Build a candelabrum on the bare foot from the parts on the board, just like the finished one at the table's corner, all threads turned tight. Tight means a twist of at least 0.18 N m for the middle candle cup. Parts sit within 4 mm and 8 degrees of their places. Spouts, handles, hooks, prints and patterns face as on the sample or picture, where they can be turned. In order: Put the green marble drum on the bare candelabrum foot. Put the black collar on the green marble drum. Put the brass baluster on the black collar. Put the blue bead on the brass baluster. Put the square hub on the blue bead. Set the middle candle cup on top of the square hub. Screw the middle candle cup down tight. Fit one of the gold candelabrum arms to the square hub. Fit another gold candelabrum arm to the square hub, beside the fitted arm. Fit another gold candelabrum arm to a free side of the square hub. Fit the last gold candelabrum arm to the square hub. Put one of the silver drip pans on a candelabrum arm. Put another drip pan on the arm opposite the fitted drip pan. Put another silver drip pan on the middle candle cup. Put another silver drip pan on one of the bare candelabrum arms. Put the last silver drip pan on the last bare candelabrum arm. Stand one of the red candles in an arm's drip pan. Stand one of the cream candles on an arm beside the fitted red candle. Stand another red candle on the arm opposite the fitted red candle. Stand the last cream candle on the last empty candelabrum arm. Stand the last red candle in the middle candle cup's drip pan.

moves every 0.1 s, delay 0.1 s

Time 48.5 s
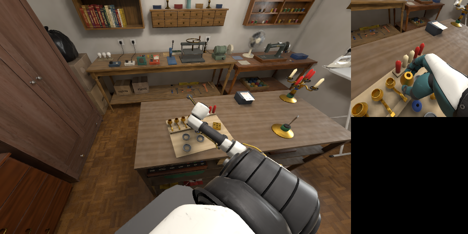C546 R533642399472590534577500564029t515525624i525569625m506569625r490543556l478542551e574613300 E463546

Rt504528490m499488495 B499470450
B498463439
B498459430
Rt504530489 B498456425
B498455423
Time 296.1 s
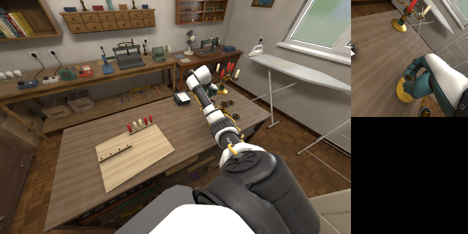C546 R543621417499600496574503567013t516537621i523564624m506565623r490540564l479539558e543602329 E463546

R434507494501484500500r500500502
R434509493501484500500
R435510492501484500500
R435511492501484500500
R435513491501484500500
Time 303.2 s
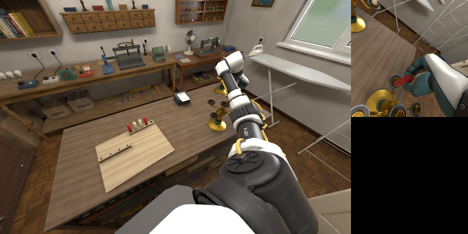C546 R594607417495600495595506530012t515533624i524560625m506559625r490543556l478542551e564581333 E463546

hold
hold
hold
hold
Rt502521493
R499498498
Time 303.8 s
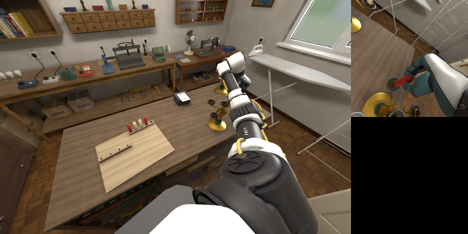C546 R595607417496600496595505530012t515533624i524560625m506559625r490543556l478542551e564581333 E463546

hold
hold
R497502498500500499500m500490496
R496507498500501497500m500491496
R496511498t502520493
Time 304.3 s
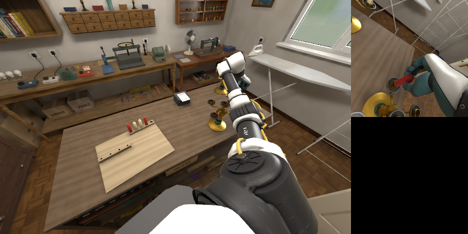C546 R595608417497600496595504530012t515533624i524560625m506559625r490543556l478542551e563582333 E463546

R498511497i498488495
R499511497
R499513497
R498516497
R498517498t503522492i497487496m499490496
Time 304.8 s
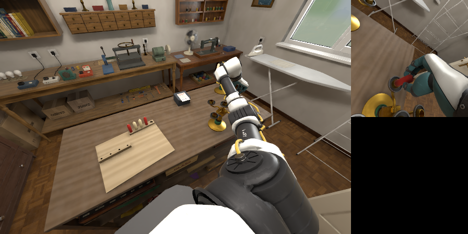C546 R595614417499600496596502529012t515533624i525560625m507559625r490543556l478542551e564585332 E463546

R498513498t503523491i496486495m499489495
Rt503524491
R497508498t503523491
Rt503524491i497484494m500488495
hold
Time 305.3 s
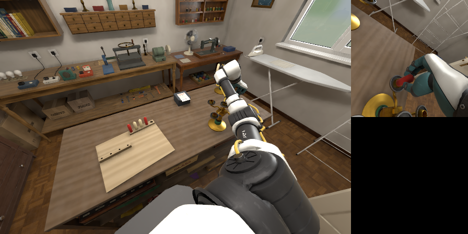C546 R595616417499600497596502529012t515533624i524560625m506559625r490543556l478542551e564585332 E463546

R497505498t502513496i499492497m500494497
R497501499t499500500i499500500m499500500
R498499499t500498500i499502500m499502500
Rt500496500i499504500m500504500
Rt501492500i500508500m500509500r500499502l500499501
Rt501491500i500508500m501510500r501497503l500500503
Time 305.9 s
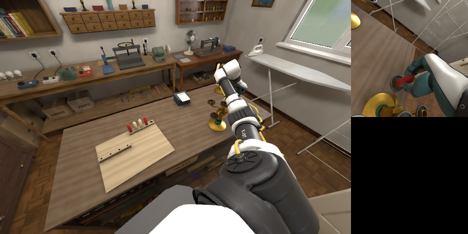C546 R594616417498600495596503529019t515530624i523564625m506563625r490543556l478542551e564585331 E463546

Rt500495500i500505500m500506500r500498506l500499504
Rt500499500i500501500r500499504l501497504
Rm500499500r500500503l501498505
R500491498t500499500i500502500m500501500r500500502
R500479499i500502500r500500502
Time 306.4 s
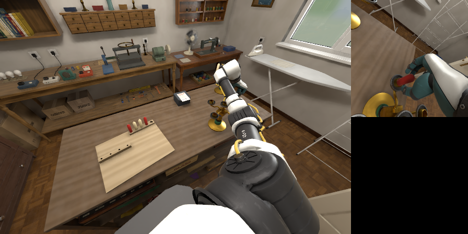C546 R594616417498600495596503529032t515523624i524570625m506570625r490540562l479539557e564585332 E463546

R493468498501497500500r500500502l500500502
R480463495501492500500t500499500r500500502
R464469492500487500500r500500502
R449480489500482500500
R439491487500479500500r500500501
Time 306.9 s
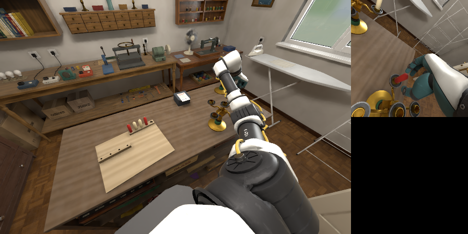C546 R585602415499600496591502541035t515522624i524572625m506572625r490540565l478539560e567584330 E463546

R437498486500478500500
R436502487500477501500
R436505488500477501500
R436507488500478501500
R436509488500478501500
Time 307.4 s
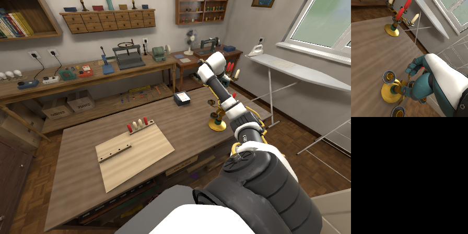C546 R554603410501600497569502572035t515522624i524572625m506572625r490540566l478539560e563594327 E463546

R437511488500478501500
R437513487501478500500
R439514488501479500500
R439515488500478501500
R440516488500478501500
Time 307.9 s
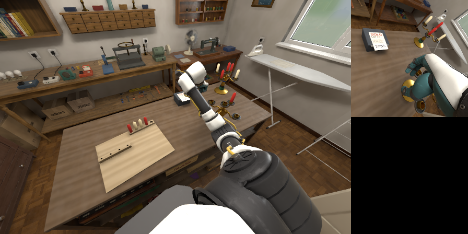C546 R523609404502600498538501593035t515522624i524572625m506572625r490540566l478539560e543608324 E463546

R440518487500479501500
R440519488501479500500
R440519488501479500500
R441519488500479501500
R441520487500479501500
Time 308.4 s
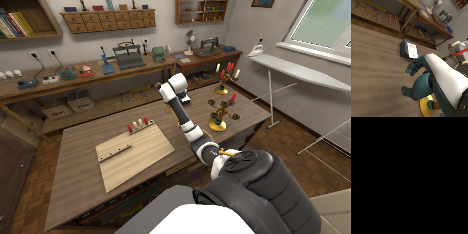C546 R494619399502600499501501600035t515522624i524572625m506572625r490540566l478539560e520617315 E463546

R441520488500479501500
R441520487501479501500
R441519488501479501500
R441519487500479501500
R441518488500479501500
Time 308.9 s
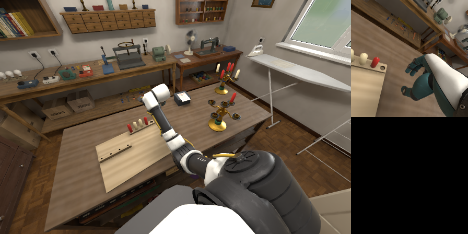C546 R464630393501600500465501594035t515522624i524572625m506572625r490540566l478539560e502618307 E463546

R441518488500479501500
R441517488501479501500
R443514488500480501500
R450511489500482501500
R461508491500486501500
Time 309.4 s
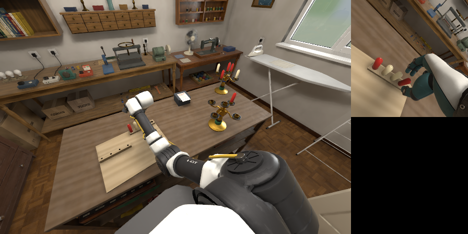C546 R435639388501600499434501575035t515522624i524572625m506572625r490540566l478539560e488611305 E463546

R475505493501491501500
R489501496
hold
hold
hold
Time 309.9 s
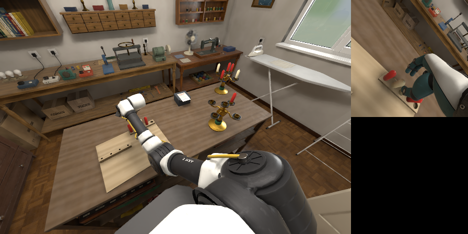C546 R426641386500600500426500568035t515522624i524572625m506572625r490540566l478539560e485609304 E463546

hold
R500498500
R501498500
hold
hold
hold
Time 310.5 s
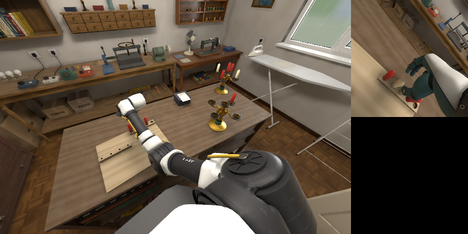C546 R427641387500600500427500568035t515522624i524572625m506572625r490540566l478539560e485609305 E463546

R500511498
R500524498
R500529498
R500522499
R500512499
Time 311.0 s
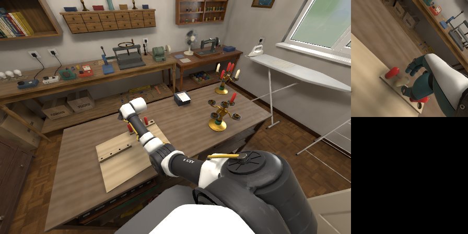C546 R427650387500600500427500568035t515522624i524572625m506572625r490540566l478539560e486611304 E463546

R500504499
hold
hold
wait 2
Rt500506500i500494500m500494500
Rt500512500i500488500m500488500
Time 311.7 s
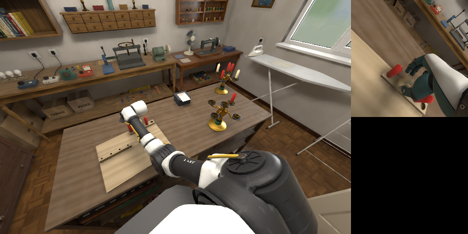C546 R427653387500600500427500568033t515523624i524571625m506570625r490540566l478539560e486611304 E463546

Rt500512500i500488500m500488500
Rt500505499i500497499m500498499
Rt502518494i499491497m500493497r500500498l501500498
Rt504533484i497484493m499486492r500500497
Rt506539479i496479491m499481490r500500497l501500497
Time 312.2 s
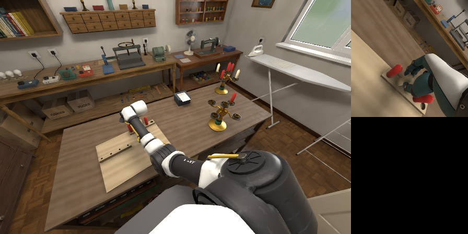C546 R427653387500600500427500568012t515534623i524562625m506561624r490540564l479539558e486611304 E463546

Rt506537480i496478490r500500497
Ri497477490m500481490r500500497l501500497
Ri497476490r500500497
R500496498t505535481m502484492r500500497l500500498
R501485498t504531483i496472488m504494497r500501497l500500498
